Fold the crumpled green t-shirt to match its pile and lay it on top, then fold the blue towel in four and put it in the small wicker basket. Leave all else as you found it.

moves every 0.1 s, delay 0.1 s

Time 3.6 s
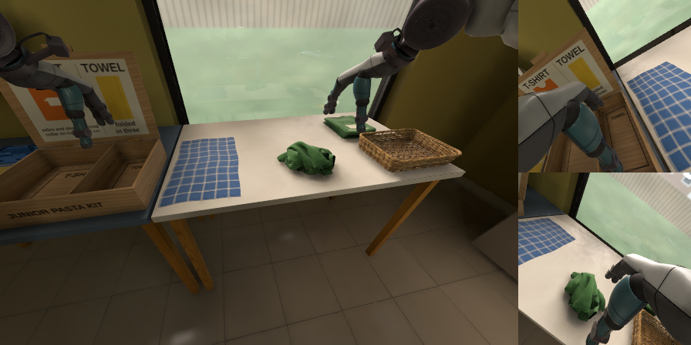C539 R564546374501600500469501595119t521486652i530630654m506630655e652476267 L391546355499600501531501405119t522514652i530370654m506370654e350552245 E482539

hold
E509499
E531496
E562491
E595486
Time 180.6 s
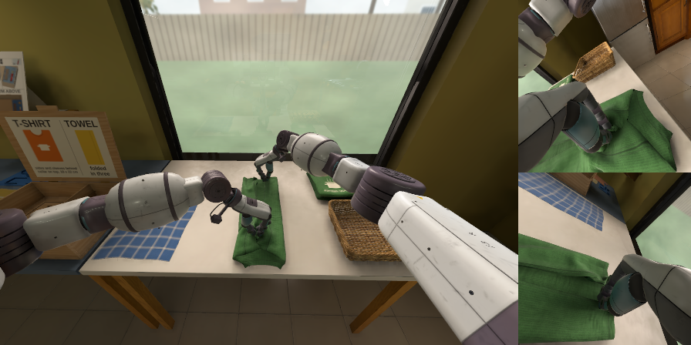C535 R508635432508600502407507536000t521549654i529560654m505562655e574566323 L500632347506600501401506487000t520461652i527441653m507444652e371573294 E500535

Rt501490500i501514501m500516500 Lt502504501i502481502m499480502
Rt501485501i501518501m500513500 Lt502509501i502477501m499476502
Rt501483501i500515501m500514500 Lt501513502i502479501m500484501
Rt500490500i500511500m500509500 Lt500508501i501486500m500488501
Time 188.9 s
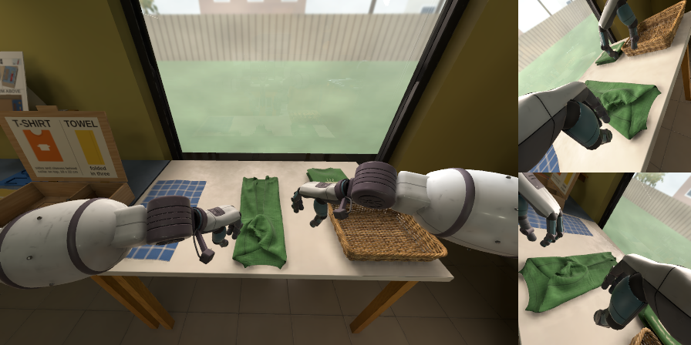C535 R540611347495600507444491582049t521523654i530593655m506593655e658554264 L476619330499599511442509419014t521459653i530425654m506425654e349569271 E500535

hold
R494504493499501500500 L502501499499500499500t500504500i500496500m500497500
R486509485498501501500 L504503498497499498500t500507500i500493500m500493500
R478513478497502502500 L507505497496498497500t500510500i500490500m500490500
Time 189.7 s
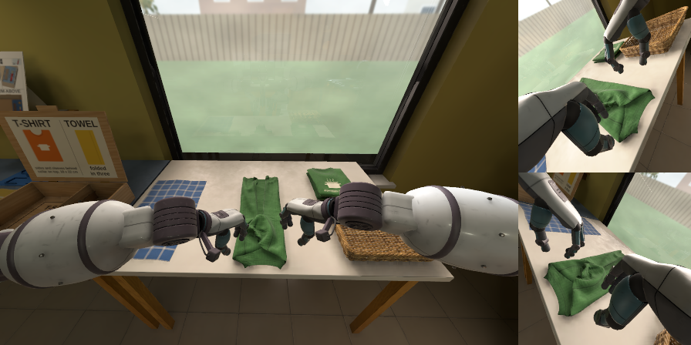C535 R526620332491600500448495585049t521523654i530593655m506593655e654561269 L481622328505600502445505417046t521475653i530408654m506409654e352572273 E500535

R482516481496502503500 L505509498495498496500
R485516485495502502500 L504510498495498496500t500501500
R490515490495502502500 L503510499495498496500e500501499
R494515495496501502500 L501511500496498497500
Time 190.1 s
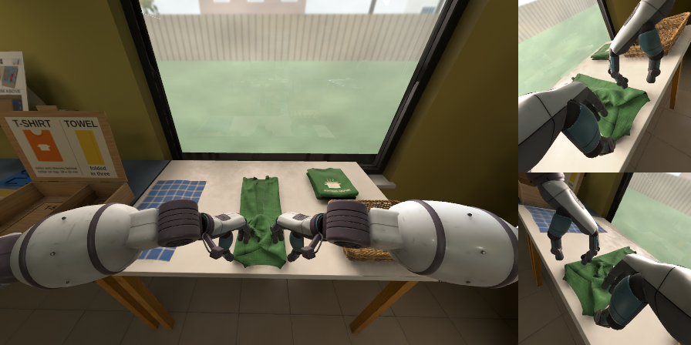C535 R520625326488599495451498587049t521523654i530593655m506593655e651565271 L483626327511599495447502415049t522477653i530407654m506407654e352574273 E500535

R498515498498501502500 L500511500497499498500
R499514499 L500512499
R500514499500500500500 L500513500
R500513500 L500513500
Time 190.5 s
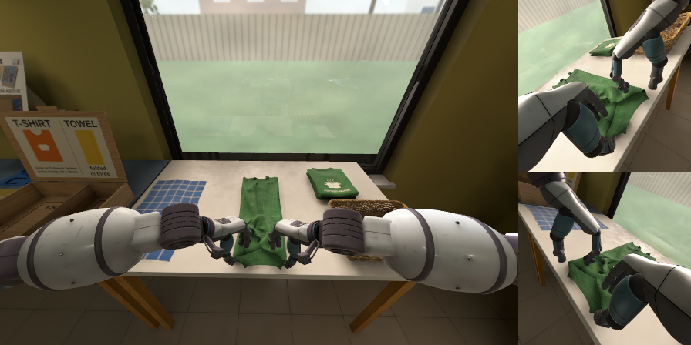C535 R519632324486599492452500588049t521523654i530593655m506593655e650569271 L483631326513599492448500414049t522477653i530407654m506407654e352575272 E500535

R500512500 L500513500
R500510500 L500511500
R500507500 L500508500
R500504500 L499507499m500499501
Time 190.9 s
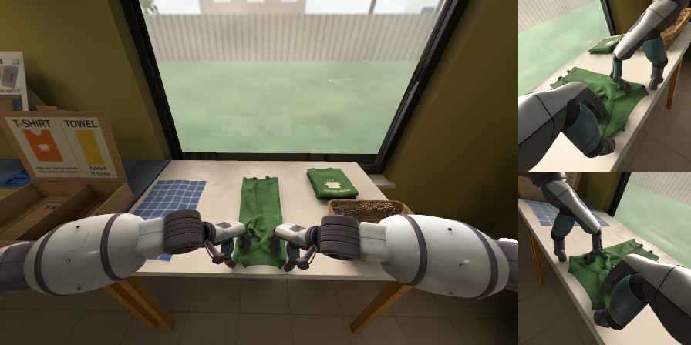C535 R519637325486599493451500587049t521523654i530593655m506593654e650572271 L483635327513599493448501414049t522477653i530407654m506408653e352578271 E500535

L499506499m500498502
hold
hold
Rt500506500i500496500m500497501 Lt500496500i500503500m500501502
Rt500508500i500494500m500496501 Lt500495500i500504500m500503501
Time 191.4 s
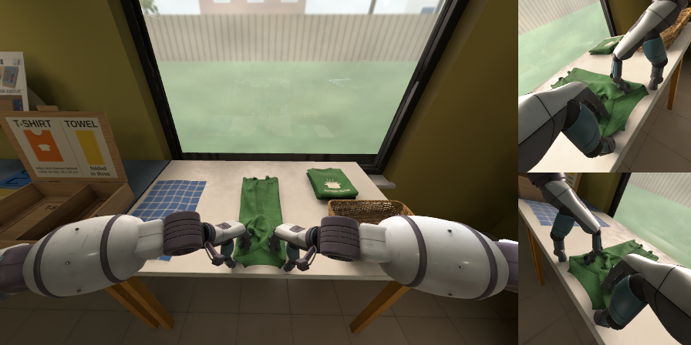C535 R519637325486599493451499587048t521524654i530593655m506592654e650572271 L483636327513599494448502414048t522476653i530407654m506408653e352578271 E500535

Ri500494500 Lt500495500i500504500
Rt500506500i500494500m500495500 Lt500496500i500504500m500498501
Rt500505500i500494500m500495500 Lt500496500i500504500
Rt500505499i500494499 Lt500496500i500504500
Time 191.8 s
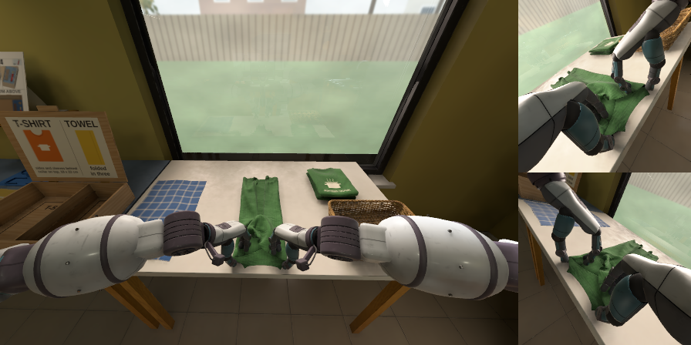C535 R519637325486599493451499587034t522532654i530586655m506588654e650572271 L483636327513599494448501414040t522471653i530412654m506410653e352578271 E500535

Rt500505500i500494500m500496501 Lt500496500i500504500
Rt500504500i500494500m500496501 Lt499496500i500504500
Rt500503500m500496500 Lt499496500i500504500
Rt500505500i500494500m500495500 Lt500496500i500504500
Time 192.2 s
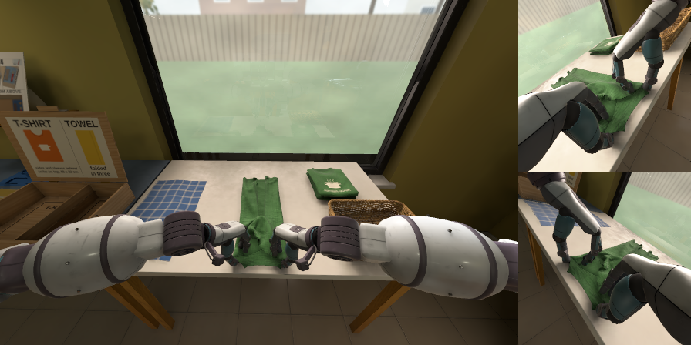C535 R519637325486599493451499587022t522538654i530578655m506583654e650572271 L483636327513599494448501414033t521466653i530416655m506409653e352578271 E500535

Ri500494500m500495500 Lt500496500i500505500
Rt499505500i500494500 Lt500496500i500505500
Rt499505500i500493500m500496501 Lt500496500i500505500
Rt499505500i500493500m500496501 Lt500496500i500506500
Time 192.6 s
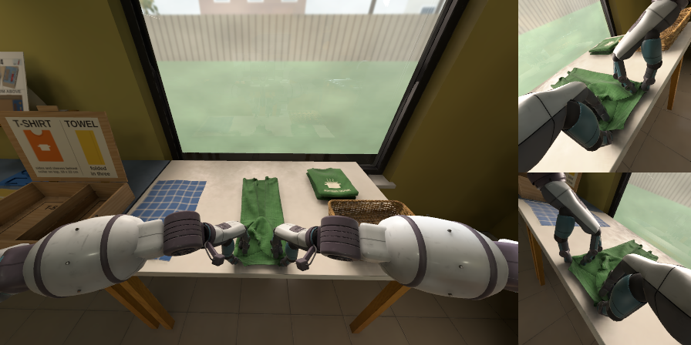C535 R519637325486599493451499587013t522542654i530573655m506578654e650572271 L483636327513599494448501414027t522462653i530420655m506409653e352578271 E500535

R501503500t500505499i500493499m500496500 Lt500496500i500506500
Rt500505500i500492499m500495500 Lt500496500i500507500
Rt500505500i500493499m500495500 Lt500496500i500508499m499497502
Lt500496500i500509499
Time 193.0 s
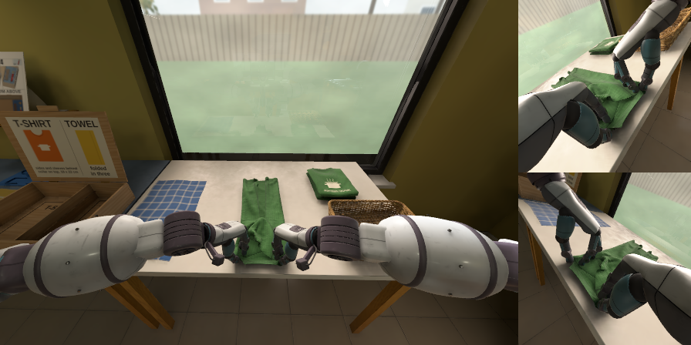C535 R519637325486599493451499587002t521547654i530565655m506573654e650572271 L483636327513599493448501414019t522457653i530425656m507410653e352578271 E500535

Rt500507499m499502500 Lt499496500i500509499
Rt500508498i500494498m500499500 Lt499496500i500503499
Rt502518494i499487495m500495498 Lt500496500
Rt503527489i498481492m500492497 Lt500495500
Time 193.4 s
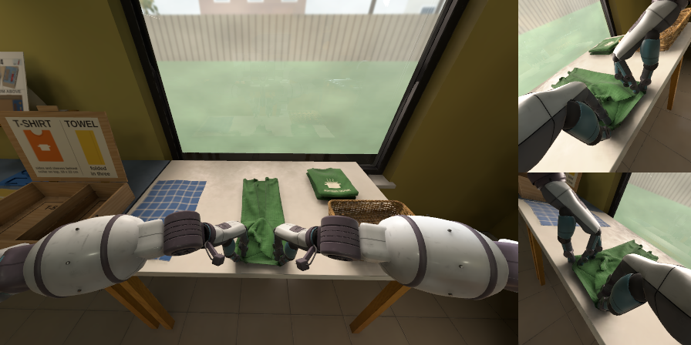C535 R519637325486599493451499587000t521548654i530564655m506573654e650572271 L483636327513599493448501414013t521453654i530428656m506410653e352578271 E500535

Rt504529488i498479491m500492497 Lt500495500
Lt500495500
Li500504499m500497502
Rt505524490 Lt501490496i499509497m500500501
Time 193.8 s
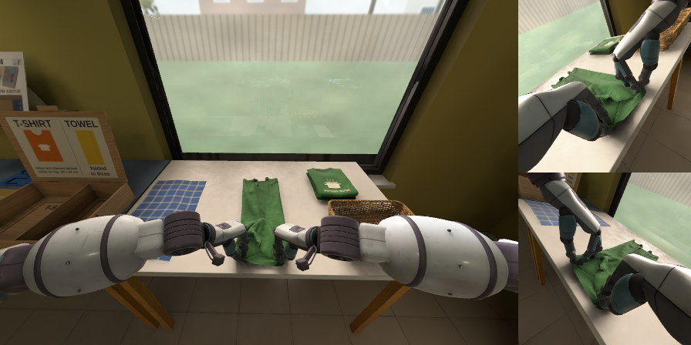C535 R519637325486599493451499587000t519553652i531561655m506570653e650572271 L483636327513599493448501414009t522448654i530427655m506410653e352578271 E500535

Ri497483492 Lt502482492i499516494m500504500
Lt502476489i499519493m499506500
Lt502480491
Ri494489495 Li499518493
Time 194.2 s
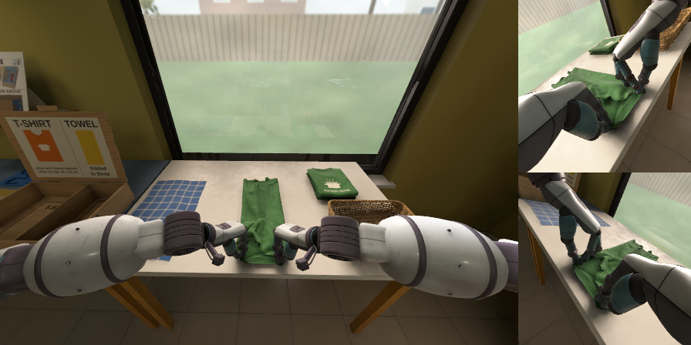C535 R519637325486599493451500587000t520555652i535556652m506571653e650572271 L483636327513599493448501414000t521441651i530430655m506414652e352578271 E500535

hold
Lt504481491m500502500
Ri496486494
hold
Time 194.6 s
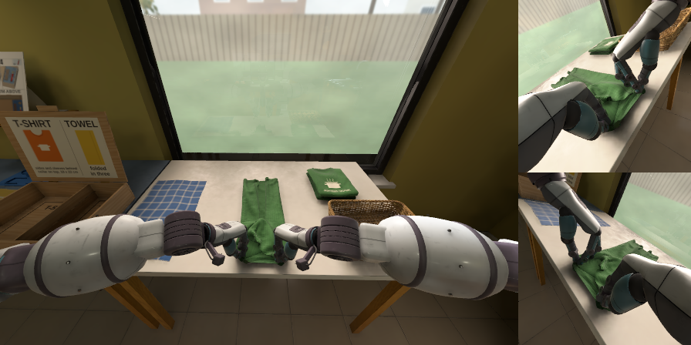C535 R519637325486599493451500587000t518555652i532558654m505571653e650572271 L483636327513599493448501414000t520440651i529430655m506415652e352578271 E500535

R500500501 L499503500
R501497502e501494502 L499499501499499500500
R501491503501500501500i502486494 L499493503500499499500
R500484505 L499487504501500499500i500519492
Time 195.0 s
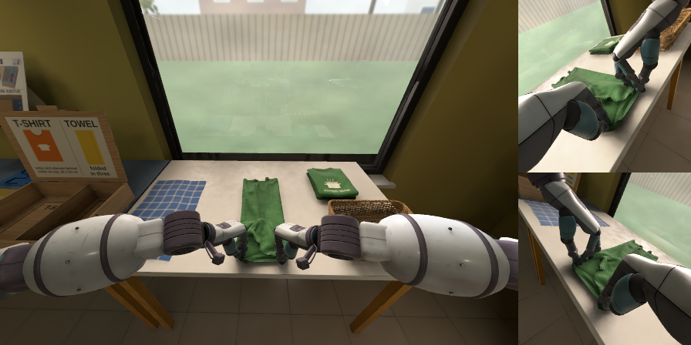C535 R519635325486599493451499587000t514554652i527557653m505572654e650571271 L483635327514599493449501414000t520440651i529430655m506416652e352578270 E500535

R500481504502500501500 L500482504502500499500m500501500
R501481505502500501500 L500481504502500499500e498490502
R501482505502500501500 L500482504502500499500e498490502
R500481505502500501500 L500482505502500499500i498518493
